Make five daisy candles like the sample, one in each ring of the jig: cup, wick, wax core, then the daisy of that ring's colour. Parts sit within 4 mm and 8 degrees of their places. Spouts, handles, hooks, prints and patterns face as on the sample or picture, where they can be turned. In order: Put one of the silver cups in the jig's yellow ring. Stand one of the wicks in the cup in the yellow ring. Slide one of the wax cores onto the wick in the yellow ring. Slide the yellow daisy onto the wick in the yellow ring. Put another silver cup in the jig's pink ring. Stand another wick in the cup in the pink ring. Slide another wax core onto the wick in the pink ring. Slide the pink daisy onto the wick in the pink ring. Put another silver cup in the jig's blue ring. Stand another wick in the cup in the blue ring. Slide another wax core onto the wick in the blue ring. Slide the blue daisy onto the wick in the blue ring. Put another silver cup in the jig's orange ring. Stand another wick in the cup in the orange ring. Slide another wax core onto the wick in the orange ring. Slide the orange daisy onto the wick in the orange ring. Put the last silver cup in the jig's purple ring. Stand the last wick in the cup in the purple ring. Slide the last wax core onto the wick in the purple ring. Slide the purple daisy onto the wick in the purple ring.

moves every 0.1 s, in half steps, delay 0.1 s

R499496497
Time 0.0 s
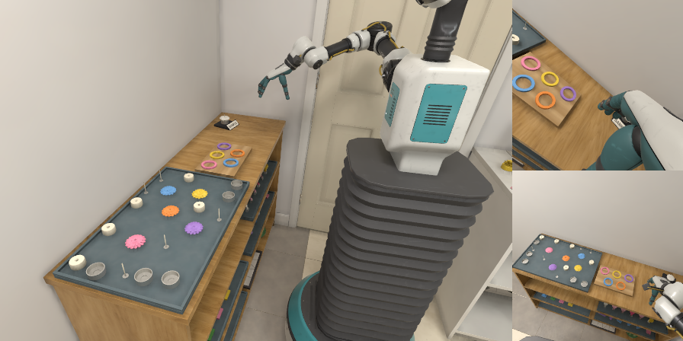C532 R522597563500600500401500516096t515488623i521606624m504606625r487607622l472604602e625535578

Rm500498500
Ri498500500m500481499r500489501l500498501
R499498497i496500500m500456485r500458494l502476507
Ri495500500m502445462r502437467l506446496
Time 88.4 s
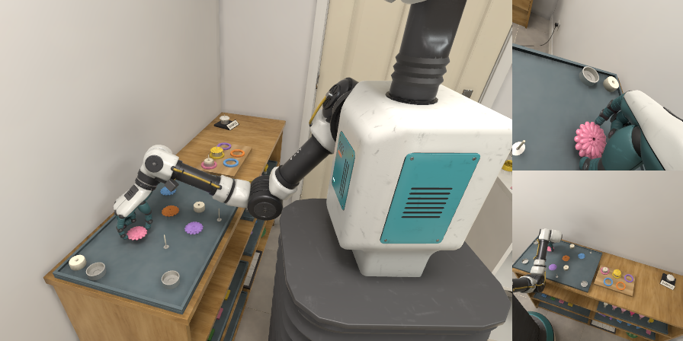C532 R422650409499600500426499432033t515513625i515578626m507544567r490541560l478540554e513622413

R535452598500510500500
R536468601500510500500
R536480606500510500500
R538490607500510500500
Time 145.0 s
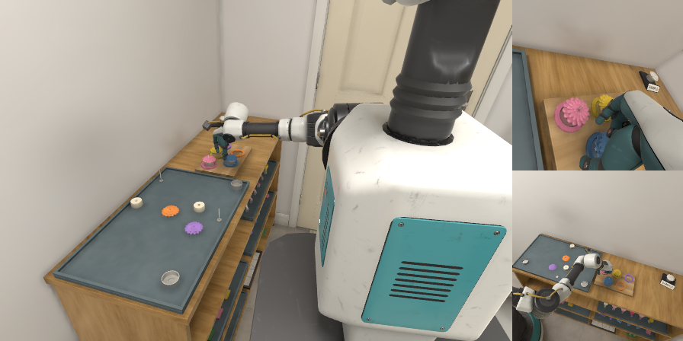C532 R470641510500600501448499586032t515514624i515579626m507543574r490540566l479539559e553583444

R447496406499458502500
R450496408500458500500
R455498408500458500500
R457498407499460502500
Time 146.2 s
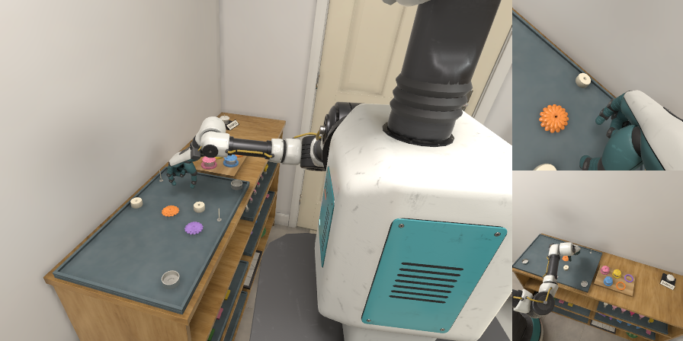C532 R445641451498600500401498513032t515514624i515579626m507543574r490540566l479539559e549599435

R491498402500460500500
R494498401498460499500
R498498401498458499500
R502498398500458500500
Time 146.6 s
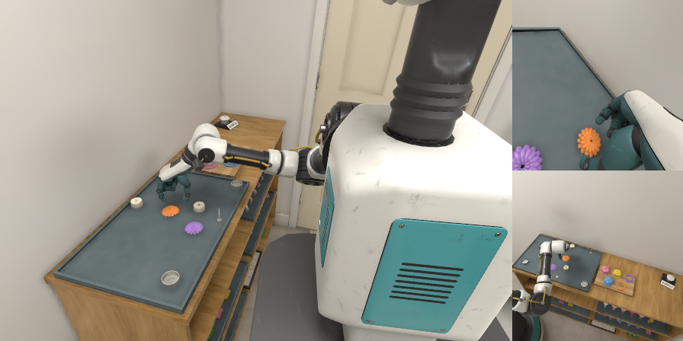C532 R443641431498600500401498484032t515514624i515579626m507543574r490540566l479539559e546607429

R507498398500460500500
R509498397498460499500
R514498397498460499500
R518498397500460500500
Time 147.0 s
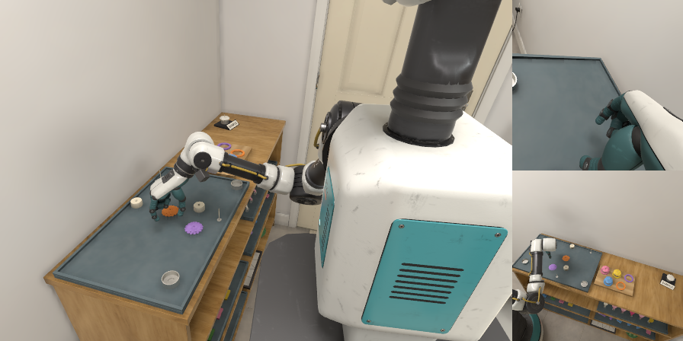C532 R444641411498600499410498457032t515514624i515579626m507543574r490540566l479539559e542617419

R521498396499458502500
R524498394497458501500
R528498395498460499500
R531498399501462498500
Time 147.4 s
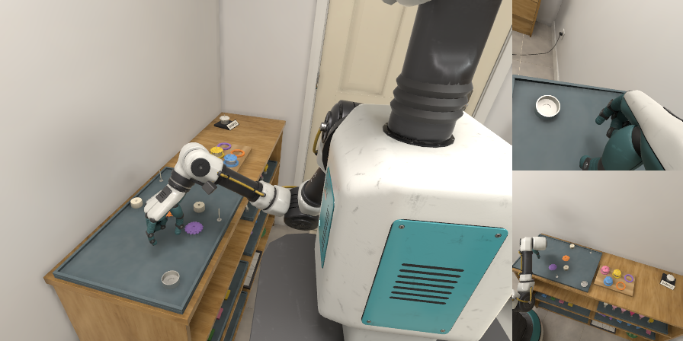C532 R449641390498600498426497433032t515514624i515579626m507543574r490540566l479539559e538626403

R527498415500468500500
R519498440500478500500
R512498468499488497500
R505498485499494497500
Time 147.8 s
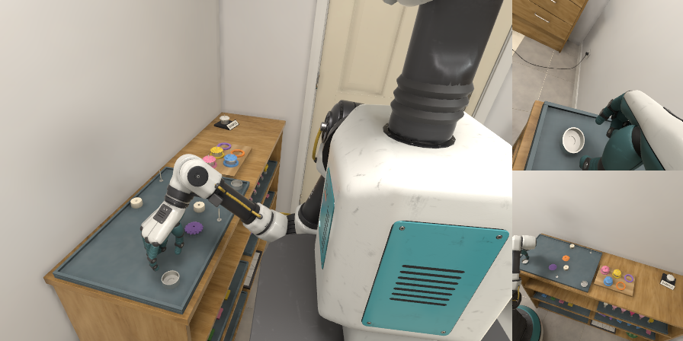C532 R454641373498600498443498418032t515514624i515579626m507543574r490540566l479539559e534632384

R502498496500498500500
hold
hold
hold
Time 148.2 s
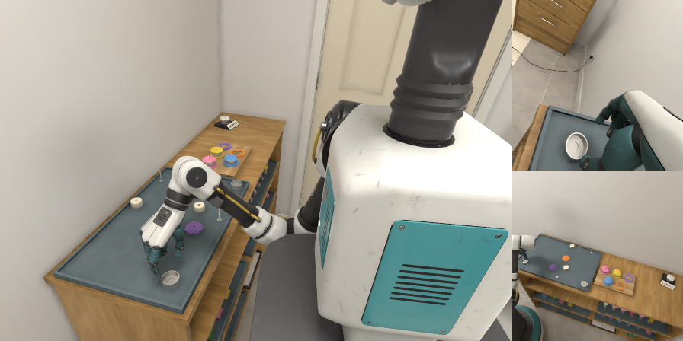C532 R455641371499600498445498416032t515514624i515579626m507543574r490540566l479539559e533632382

hold
R499498497
hold
hold
R501498498
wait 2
R501522498
R501546498
R502560496
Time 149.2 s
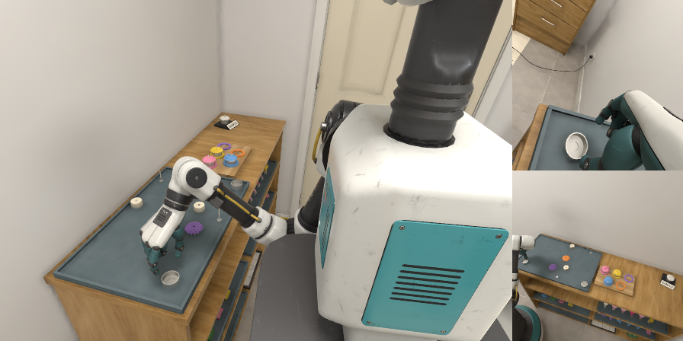C532 R455643372499600498445498416032t515514624i515579626m507543574r490540566l479539559e534632381

R502554496
R501540498
R499522497
R499508497
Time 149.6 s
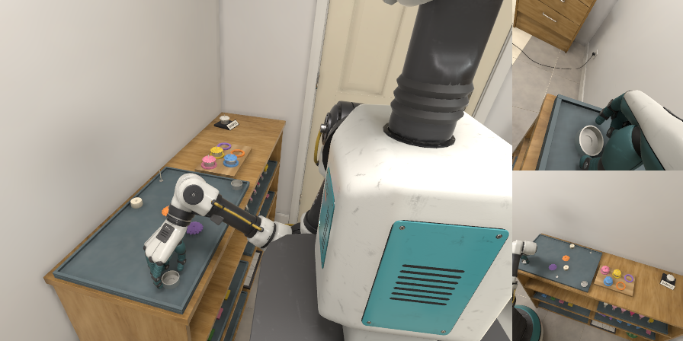C532 R455653371499600498445498416032t515514624i515579626m507543574r490540566l479539559e538633379

R501502498
hold
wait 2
Rt500505500i500495500
hold
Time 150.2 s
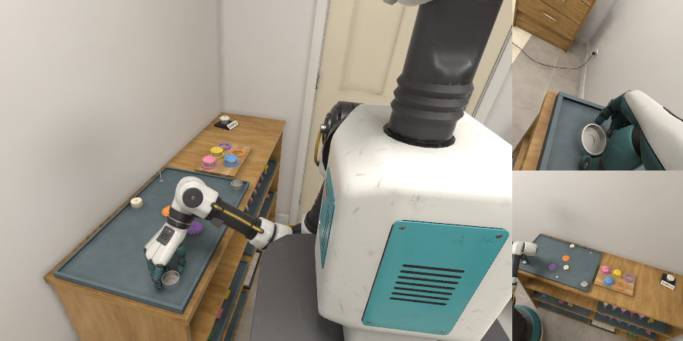C532 R455656371499600498445498416032t515514624i515579626m507543574r490540566l479539559e539633379

Rt500505500i500494500
Rt500504500i500494500
Rt500501500i500497500
Rt500502499i501497499m500500499r500500498l500501499
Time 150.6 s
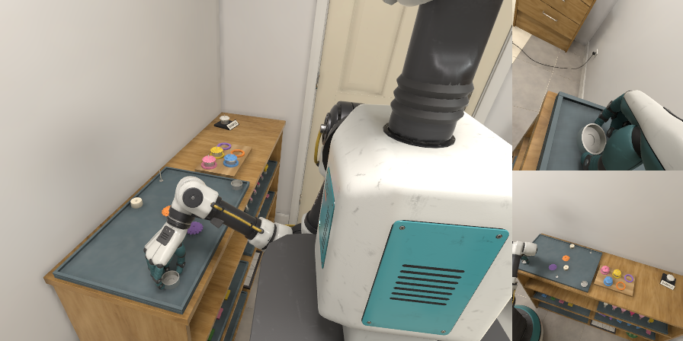C532 R455655371499600498445498416025t515519624i515574626m507543574r490540566l479539559e539633379

Rm500500498l500501498
Rt500505499i500496499m500500497r500500497
Rt500505500r500501498
hold
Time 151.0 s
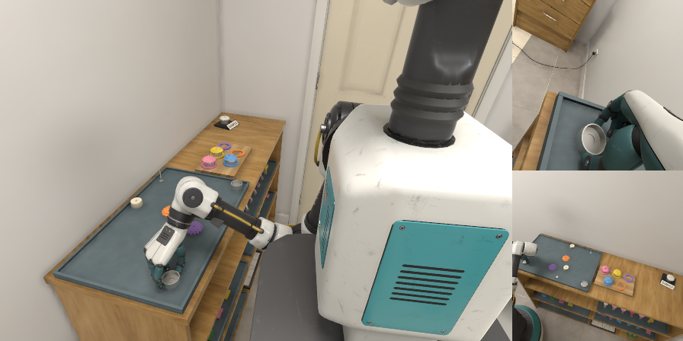C532 R455655371499600498445498416025t515518624i516573625m507543573r490540565l478540558e539633379

hold
R501488498
R501474498
R501454498
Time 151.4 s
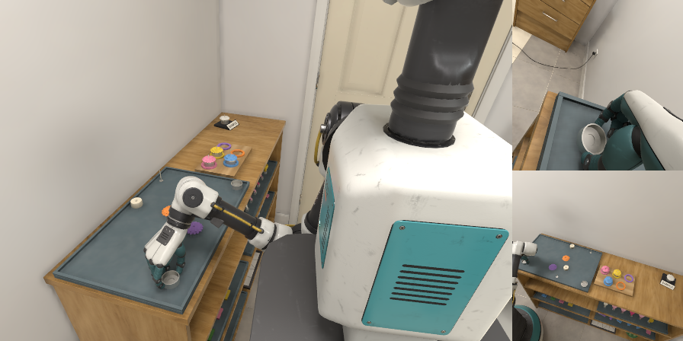C532 R455655371499600498445498416024t515519624i515574625m507543571r490541563l478540557e538633379

R499438497
R499428497
R501430498
R501448498
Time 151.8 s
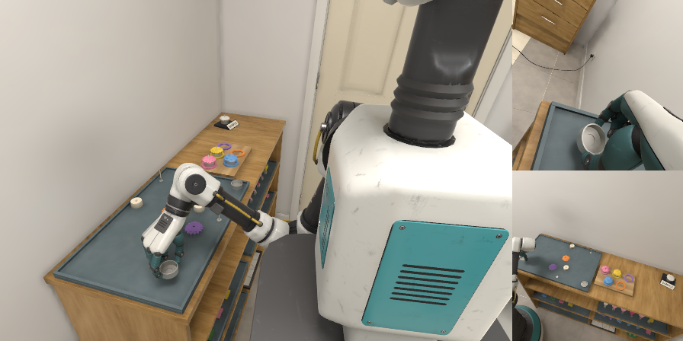C532 R455646371499600498445498416024t515519624i515574625m507543571r490541563l478540557e535632381

R501466498
R499482497
hold
hold
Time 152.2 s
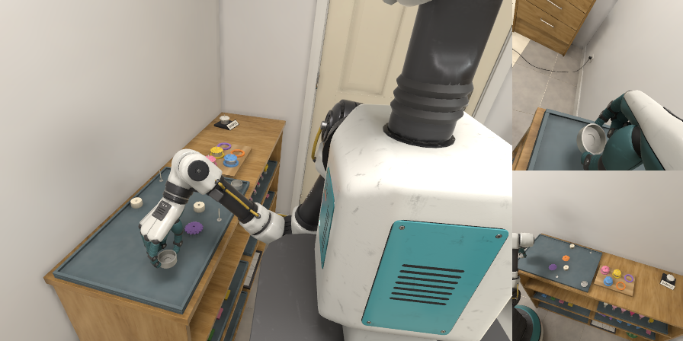C532 R455637371499600498445498416024t515519624i515574625m507543571r490541563l478540557e531631383

hold
B500498500
B499493500
B498484500
B497476500
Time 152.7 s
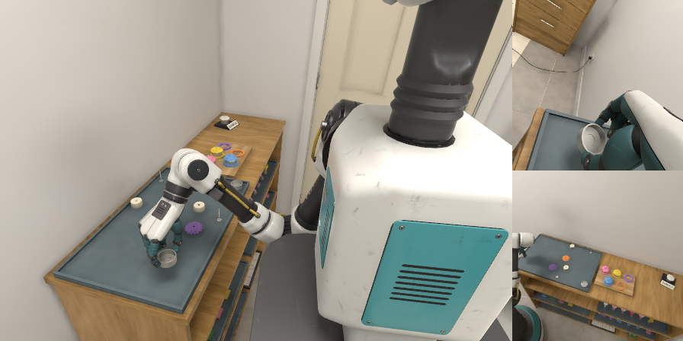C532 R455636372499600498445498416024t515519624i515574625m507543571r490541563l478540557e531631384

B496467500
B495461500
B494456500
B493453501
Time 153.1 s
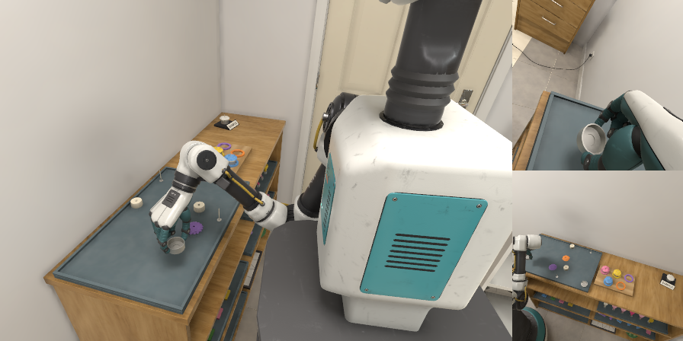C532 R457637382499600498445498416024t515519624i515574625m507543571r490541563l478540557e534631397

B493451501
B494451500
B494452500
B494454500
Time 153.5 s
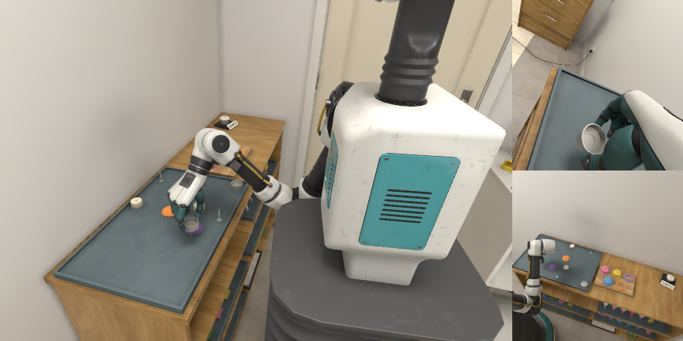C532 R463637405499600498445498416024t515519624i515574625m507543571r490541563l478540557e539631417

B494458500
B495464500
B496470500
B497477500
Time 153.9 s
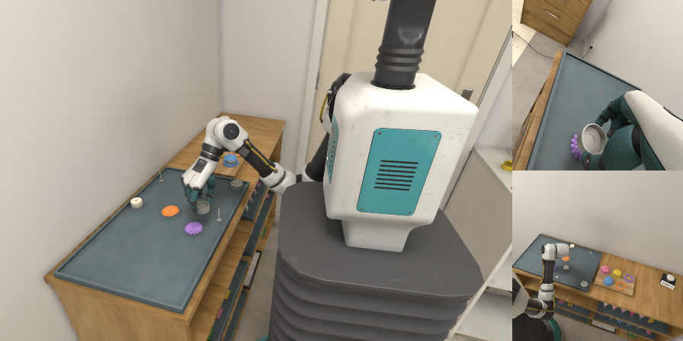C532 R467637423499600498445498416024t515519624i515574625m507543571r490541563l478540557e543631434

B498486500
hold
hold
hold
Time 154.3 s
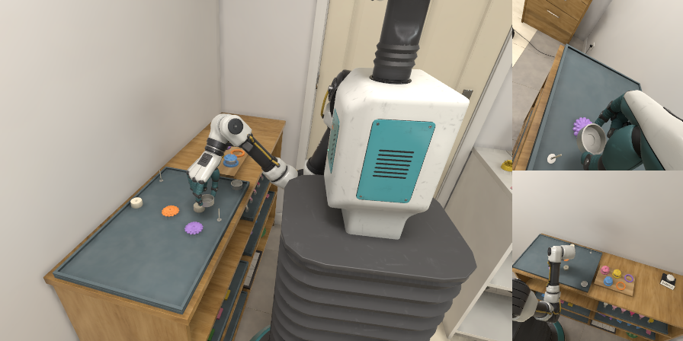C532 R469637429499600498445497416024t515519624i515574625m507543571r490541563l478540557e545632440

hold
hold
hold
hold
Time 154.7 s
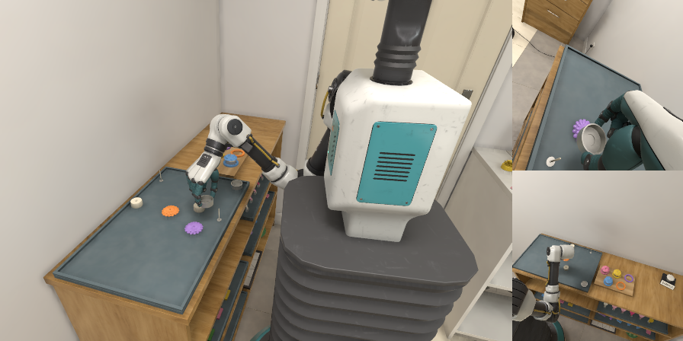C532 R469637428499600498445498416024t515519624i515574625m507543571r490541563l478540557e545631441

hold
hold
R500496513500502500500
R499498533500504500500
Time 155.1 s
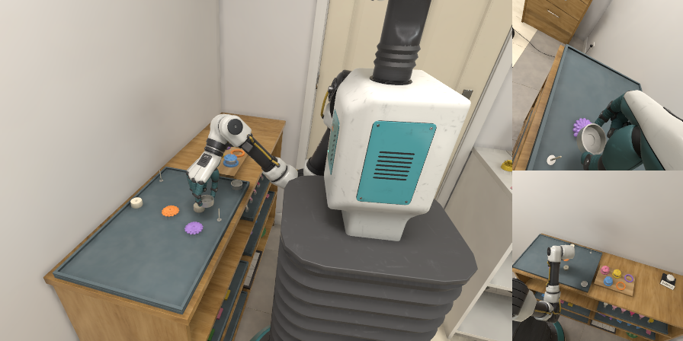C532 R469637429499600498445498416024t515519624i515574625m507543571r490541563l478540557e545631440

R498500566500506500500
R498500589500508500500
R499498605500512500500
R501496608500512500500
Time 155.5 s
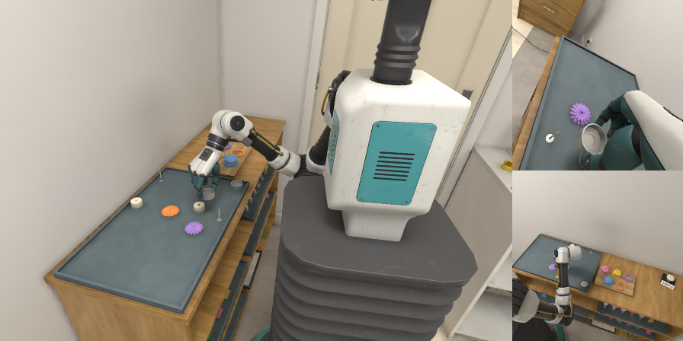C532 R468637438499600498443498418024t515519624i515574625m507543571r490541563l478540557e550625461

R503498609500512500500
R504498607502512501500
R509498607502512501500
R511498611500512500500
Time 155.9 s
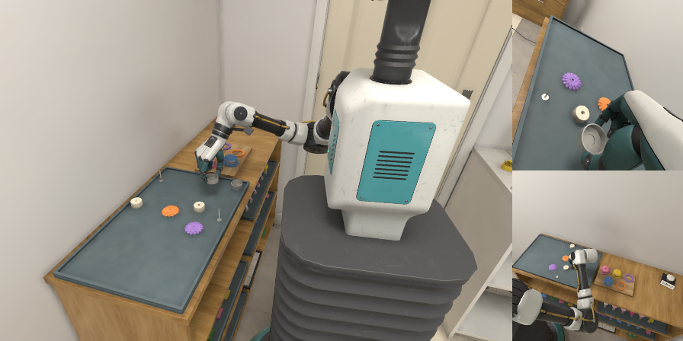C532 R468637463499600498435498424024t515519624i515574625m507543571r490541563l478540557e560606488

R512498609499512502500
R514498610501512503500
R517496609502512501500
R518496610502512501500
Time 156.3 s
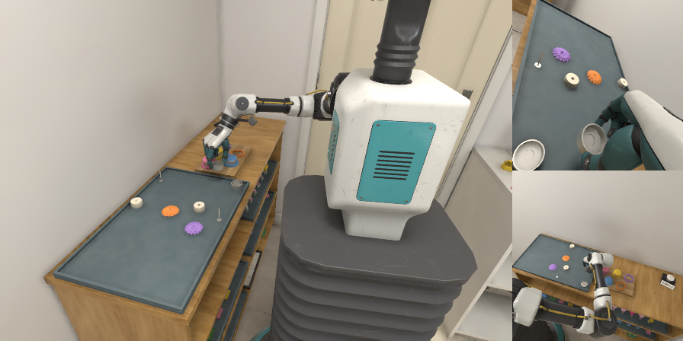C532 R471637486498600498429497429024t515519624i515574625m507543571r490541563l478540557e566582502

R521498609500512500500
R525498607500512500500
R529498607501512498500
R530500605503512499500
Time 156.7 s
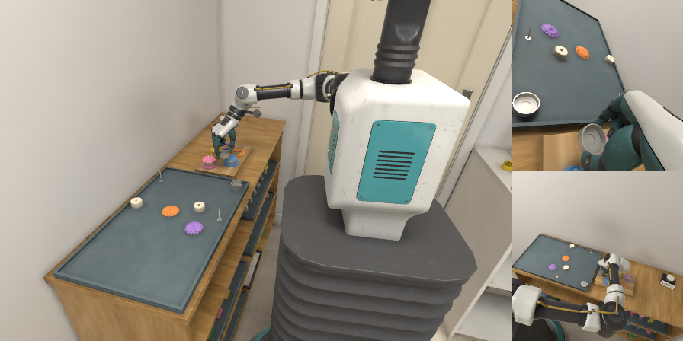C532 R474637506498600498424497435024t515519624i515574625m507543571r490541563l478540557e566569506

R533508604501512498500
R533520599500512500500
R533534590500510500500
R531544576503508499500
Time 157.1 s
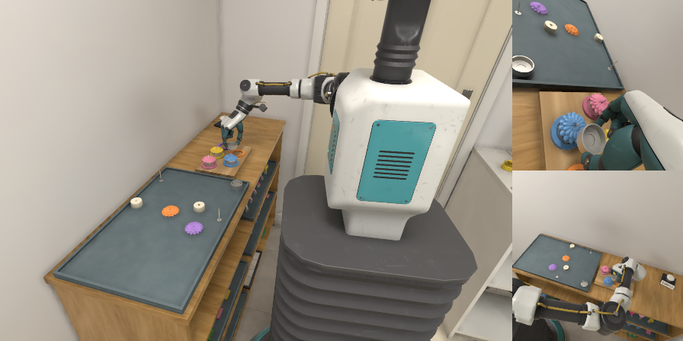C532 R480639531498600499418498443024t515519624i515574625m507543571r490541563l478540557e564573505

R520544546501506498500
R509534518
R503518499
hold
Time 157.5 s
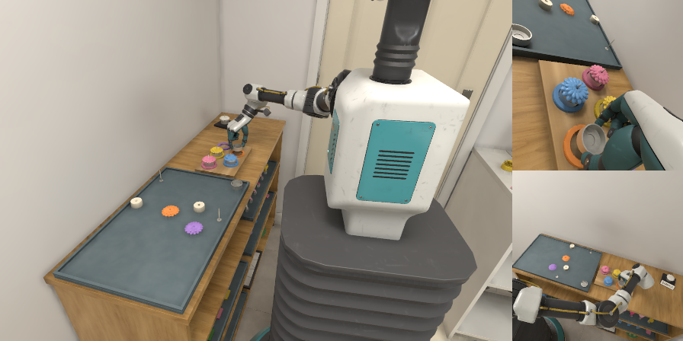C532 R484648542498600498416497446024t515519624i515574625m507543571r490541563l478540557e557583502

hold
hold
hold
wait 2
R504492497
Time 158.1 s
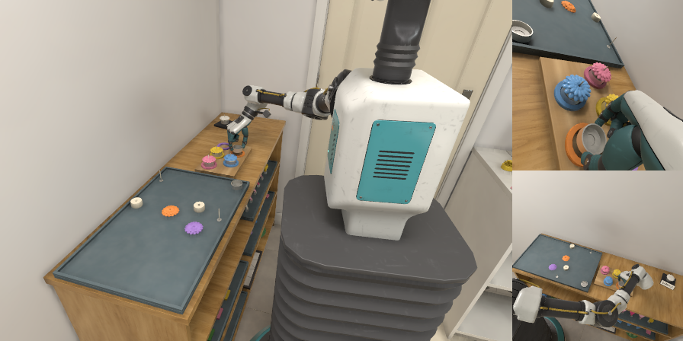C532 R484649542498600499416498446024t515519624i515574625m507543571r490541563l478540557e557584501

hold
hold
hold
R502506496
R501516498
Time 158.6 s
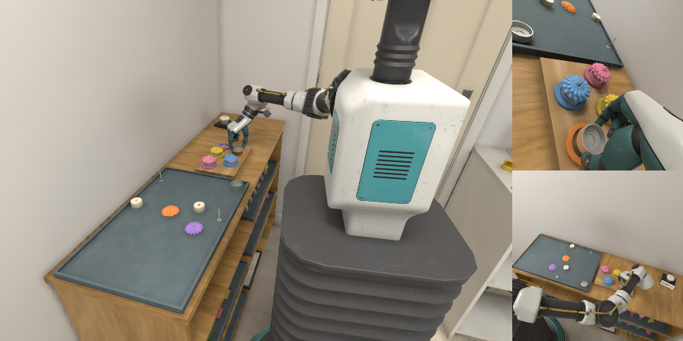C532 R485649542498600499416498446024t515519624i515574625m507543571r490541563l478540557e558584501

R502518496
R500514496t499503500l500500499
Rt500501500i500499500l500500499
Rt500499500i500501500l500500501
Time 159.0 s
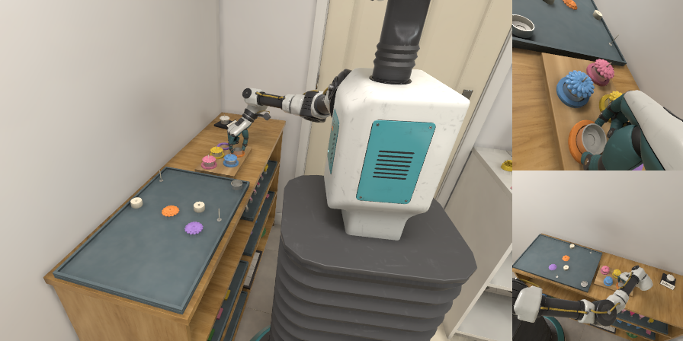C532 R485653542498600499416498446024t515519625i515573625m507543571r490541563l478540557e555586500

Rt500497500i500504500l500500501
Rt500495500i500505500
Rt500496500
Rt500498500m500500502r500500501l500500501
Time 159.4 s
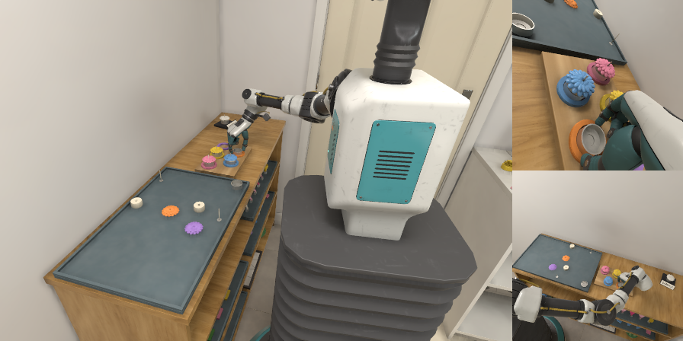C532 R485653542498600499416498446029t515516625i515577625m507543571r490541563l478540558e555587500

Rr500500502
Rm500500503
Rr500500502l501500501
Rr500499501
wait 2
R501480494
R497464487t500506500i500494500
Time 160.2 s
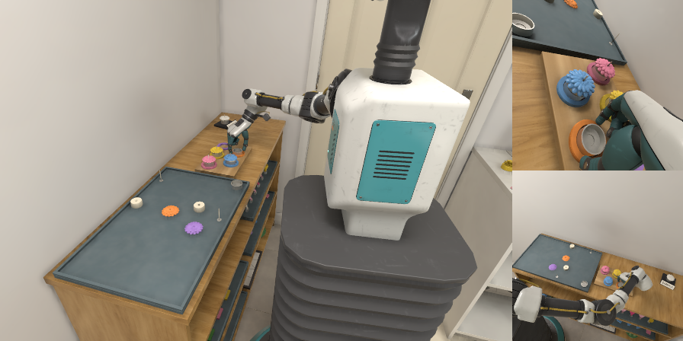C532 R485653542498600499416498446032t515514625i515579625m507543574r490540566l479540559e555587500

R486450466502498501500t500512500i500488500
R472446436t500512500i500488500
R463450414499496502500t500512500i501488500
R460458401t500504500i500494500
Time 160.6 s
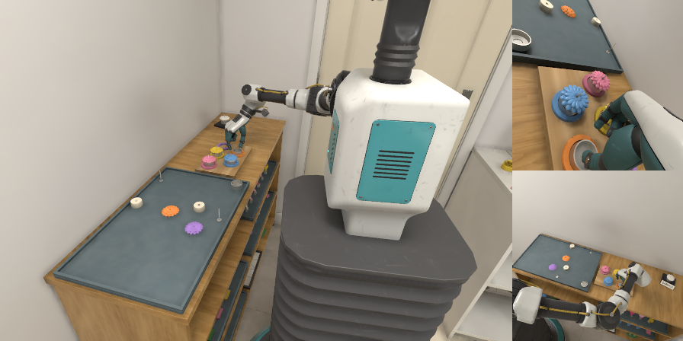C532 R481645536498600500416498445018t515523625i515569626m507543574r490540566l479540559e562580503

R463472396496496503500t500505500i500495500
R466480393496496503500t500502499i500497499
R470490391499494502500t501508498i502491498m500500499r500500499l500500499
R473496390499494502500t500503499i500497499m499500500r499500500l500499500
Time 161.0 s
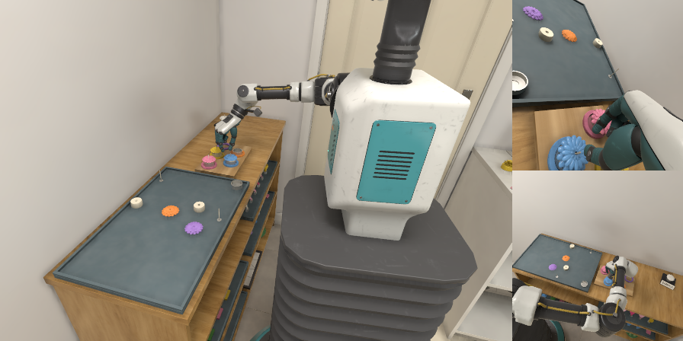C532 R474639516497600498418497443007t515530625i515562625m507543574r490540566l479540559e566573505

R478500388498496504500t501506499i501495499m500500499r500500499l500500499
R482500388498496504500t499497501i499504501m500500501r500500501l500500501
R489502385499496502500t499498501i499504501l500500501
R492502386499496502500
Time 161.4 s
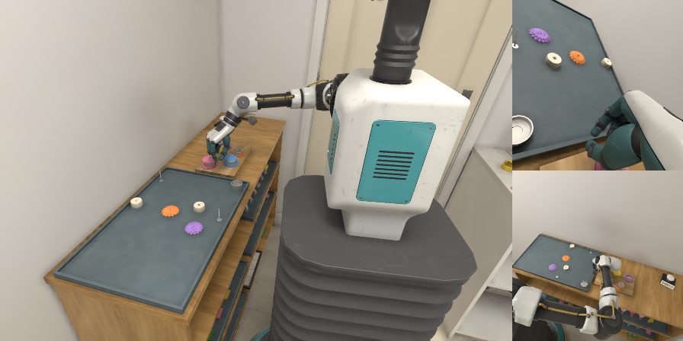C532 R470639497496600498420495441000t516535623i516556624m506543573r490540565l479539559e568578503

R499500387499496502500t500499500
R503500387497494501500
R509500388497494501500
R513502386499496502500
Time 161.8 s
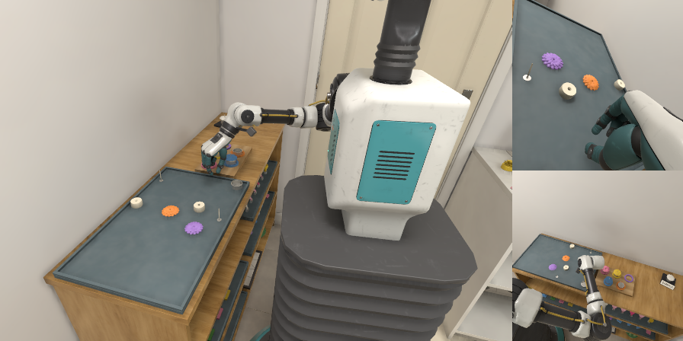C532 R469640471495600497422494438005t515532624i516561625m506543575r490540566l479539560e568596495

R518502388499496502500
R523502388499496502500
R526500395499494502500
R528500400
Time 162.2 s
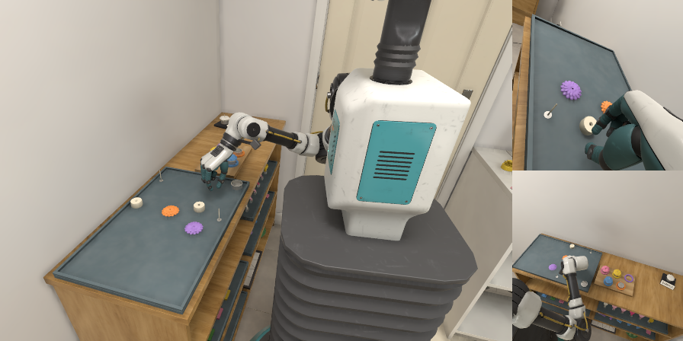C532 R473641449494600495424492436005t515532624i516561625m506543575r490540566l479539560e568617475

R523500424
R514500451498498499500
R507500477
hold
